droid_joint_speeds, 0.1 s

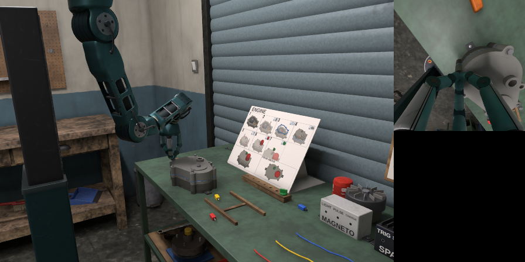R joints -23 10 98 43 -109 96, 371 198 107, 0 0 -100, 51 -86 0, 0, tips 0 -7 152, 6 3 153, -5 3 150. Torso joints 832. Base. Camera -109 -996 520, 44 87 -24, 89 -46 -5

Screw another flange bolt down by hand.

[-0.09, -0.42, 0.53, -0.52, 1.26, 1.71, 0.84, 0.000, 0.034, -0.035, -0.039, -0.020, -0.050, 0.041, -0.021, -0.047, -0.001, 0.000, 0.000, 0.00]
